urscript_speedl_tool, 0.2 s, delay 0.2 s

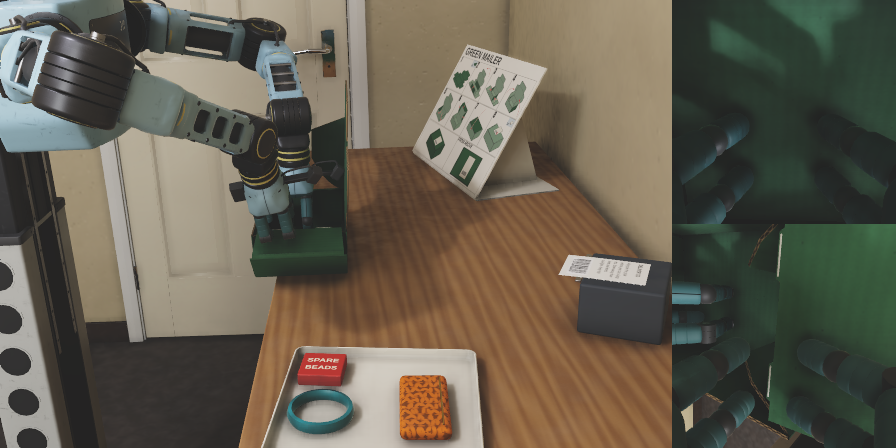R -114 446 1219, 11 83 54, 10 53 -84, 26, tips 19 -27 131, 19 15 128, -19 9 125, -19 -27 131. L -94 516 1379, 1 100 1, 2 1 -100, 39, tips 18 27 131, 19 -28 131, -19 -27 131, -19 28 131. Base. Camera 534, -2 34 94, 100 5 0

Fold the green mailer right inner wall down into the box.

speedl(in_tool([-0.005, -0.001, 0.000, 0.00, 0.00, 0.00]), a=5) # right
rq_move(121) # right
set_thumb([0.000, 0.000, 0.000]) # right
set_index([0.000, 0.013, 0.001]) # right
set_middle([0.000, 0.015, -0.002]) # right
set_ring([0.000, 0.000, 0.000]) # right
speedl(in_tool([-0.002, 0.001, -0.001, 0.00, 0.00, 0.00]), a=5) # left
rq_move(163) # left
set_thumb([0.000, 0.000, 0.000]) # left
set_index([0.000, 0.000, 0.000]) # left
set_middle([0.000, -0.009, -0.001]) # left
set_ring([0.000, 0.000, 0.000]) # left
set_base([0.000, 0.000, 0.00])
